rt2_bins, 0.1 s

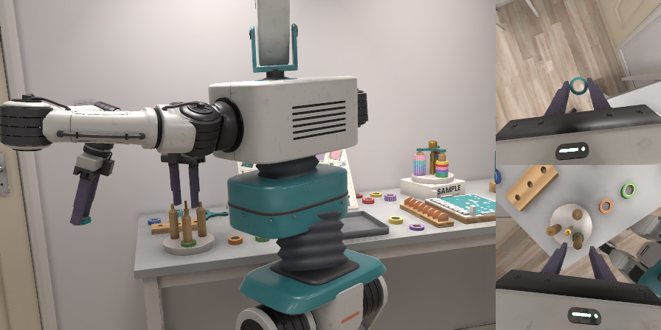R 404 63 152, 0 0 -100, -96 -29 0, 56. L 397 374 183, 22 26 -94, 76 -65 0, 45. Base. Camera -773 776 509, 76 -62 -19, -63 -77 -5

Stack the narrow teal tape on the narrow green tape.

0 126 117 141 129 126 126 144 128 110 132 128 129 116 196 128 128 128
